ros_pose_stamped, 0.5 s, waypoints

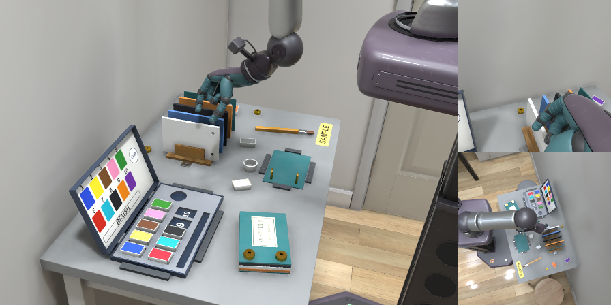R 483 43 169, 25 43 -87, 88 -48 1, 28, tips 15 17 124, 15 77 126, 7 43 75, -10 40 66, -22 39 59. Base. Camera 27 931 705, 34 -77 -54, -90 -43 4
pose: {position: {x: 0.4828, y: 0.0426, z: 0.1693}, orientation: {x: -0.830, y: -0.496, z: -0.224, w: 0.127}}
gripper: {position: 0.0283}
thumb: {thumb_x: 0.0154, thumb_y: 0.0168, thumb_z: 0.1245}
index: {index_x: 0.0148, index_y: 0.0769, index_z: 0.1259}
middle: {middle_x: 0.0065, middle_y: 0.0433, middle_z: 0.0745}
ring: {ring_x: -0.0098, ring_y: 0.0400, ring_z: 0.0661}
little: {little_x: -0.0215, little_y: 0.0392, little_z: 0.0593}
base: {forward: 0.0000, left: 0.0000, turn_left: 0.000}

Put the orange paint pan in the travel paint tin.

pose: {position: {x: 0.5252, y: -0.1617, z: 0.1559}, orientation: {x: -0.920, y: -0.297, z: -0.246, w: 0.076}}
gripper: {position: 0.0289}
index: {index_x: 0.0147, index_y: 0.0766, index_z: 0.1259}
middle: {middle_x: 0.0065, middle_y: 0.0434, middle_z: 0.0742}
ring: {ring_x: -0.0098, ring_y: 0.0402, ring_z: 0.0655}
little: {little_x: -0.0213, little_y: 0.0393, little_z: 0.0592}
base: {forward: -0.0002, left: 0.0002, turn_left: 0.000}
